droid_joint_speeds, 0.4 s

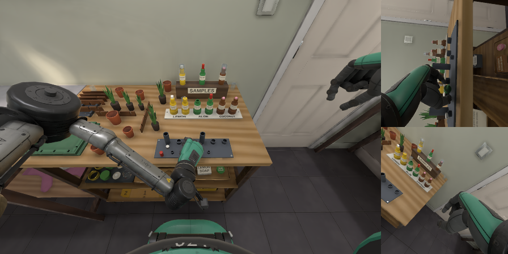R joints 146 102 -109 126 -90 84 -164, 391 -370 272, 0 0 -100, 98 18 0, 10, tips 15 29 125, 15 65 125, 6 43 74, -10 40 66, -21 39 59. L joints 91 18 -127 127 -3 -98 72, 407 15 23, 67 37 -64, -65 71 -27, 19, tips 13 -23 124, 15 -71 125, 7 -43 74, -10 -40 66, -22 -39 59. Torso joints 253. Base. Head 0 42. Camera 132 0 464, 66 0 -75, 0 -100 0

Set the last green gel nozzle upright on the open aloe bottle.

[0.00, 0.00, 0.00, 0.00, 0.00, 0.00, 0.00, 0.89, 0.000, 0.000, 0.000, 0.000, 0.000, 0.000, 0.000, 0.000, 0.000, 0.000, 0.000, 0.000, 0.000, 0.000, 0.000, 0.00, 0.00, 0.00, 0.00, 0.00, 0.00, 0.00, 0.90, 0.001, -0.022, -0.001, 0.000, 0.018, 0.000, 0.000, 0.000, 0.000, 0.000, 0.000, 0.000, 0.000, 0.000, 0.000, 0.000, 0.000, 0.000, 0.000, 0.00, 0.00]
